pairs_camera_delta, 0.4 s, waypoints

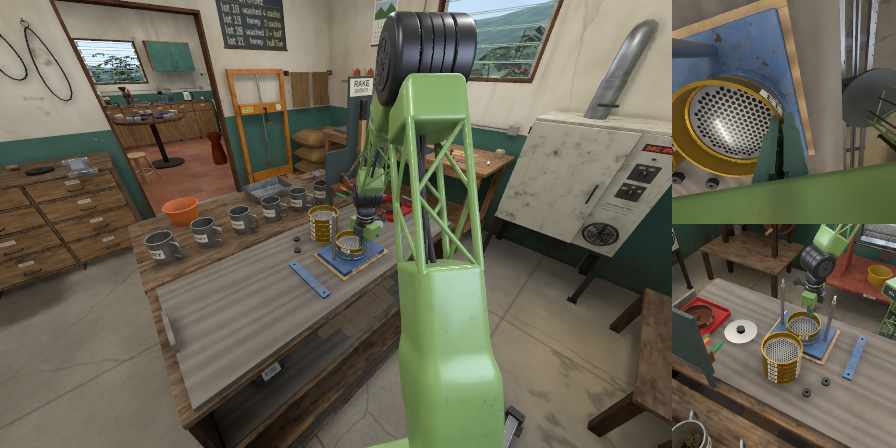R 106 103 947, 0 84 54, 66 41 -63, 3. Base. Head -10 33. Camera 681, 0 -84 -54

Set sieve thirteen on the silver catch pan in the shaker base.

position x=+0 y=+2 z=+1 rotation rx=+0.1 ry=-0.1 rz=+0.1 grip=-3
